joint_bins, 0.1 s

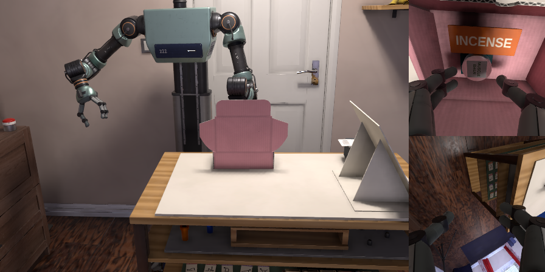R joints -6 52 118 70 -77 -65, 441 -300 160, 26 41 -88, 0 91 42, 74, tips 0 -46 146, 12 45 147, -12 45 147. L joints 12 15 100 14 -102 -82, 508 314 81, 16 1 -99, -10 99 -1, 63, tips 0 41 146, 12 -39 147, -12 -39 147. Torso joints 772. Base. Camera 1887 469 592, -93 -19 -32, -19 98 -3

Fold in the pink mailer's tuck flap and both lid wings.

128 128 128 128 128 128 149 128 128 128 128 128 128 128 128 128 131 129 132 130 121 129 128 128 128 128 128 128 128 128 128 128 128 128 128 128
